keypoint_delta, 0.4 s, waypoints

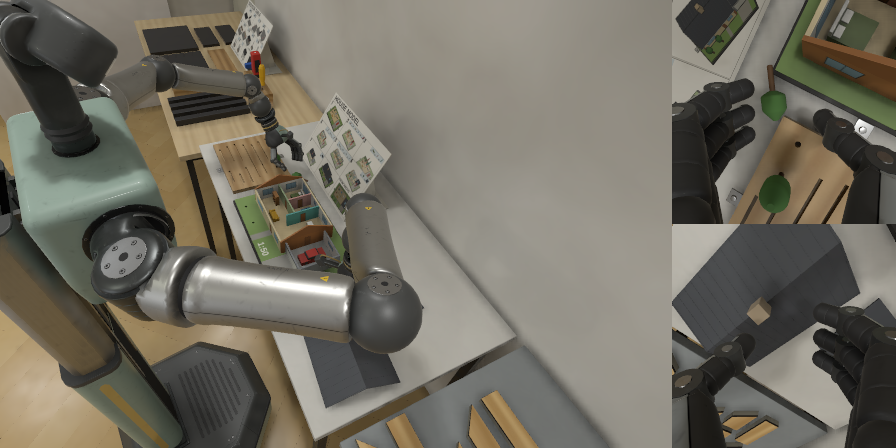R 91 834 518, 0 100 0, 26 0 96, 49, tips 0 -34 145, 23 32 146, 0 33 147, -23 33 147. L -112 917 1154, 44 88 -17, -65 18 -74, 50, tips 0 35 145, 23 -33 147, 0 -33 147, -23 -33 146. Base. Camera 995, 5 73 68, 100 -7 0

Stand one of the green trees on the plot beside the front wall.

R500500500500500500500500500t500500500i500500500m500500500r500500500 L501548508520498506504495528t500500500i500500500m500500500r500500500 B500500500
